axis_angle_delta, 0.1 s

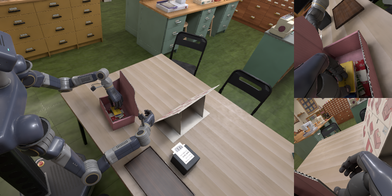R 630 -132 120, 2 90 -43, 100 -3 0, 34, tips 15 23 125, 21 72 125, 4 72 126, -12 72 122, -27 74 109. L 511 40 67, 1 0 -100, -32 95 0, 15, tips 15 -32 124, 21 -61 125, 4 -62 125, -12 -63 122, -28 -65 109. Base. Camera 197 -702 992, 43 55 -71, 85 -52 11

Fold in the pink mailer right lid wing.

right position: -1.3 -0.1 -0.1; rotation: 0.01 0.68 0.74 0.2; gripper: 4.1; thumb: 0.0 -0.6 0.0; index: 0.0 0.4 0.0; middle: 0.0 0.4 0.0; ring: 0.0 0.4 0.0; little: 0.0 0.3 0.0
left position: -0.1 0.1 -0.7; rotation: 0.17 0.96 0.22 0.3; gripper: 1.7; thumb: 0.0 0.0 0.0; index: 0.0 -0.1 0.0; middle: 0.0 0.0 0.0; ring: 0.0 0.0 0.0; little: 0.0 0.0 0.0
base: 0.0 0.0 0.0
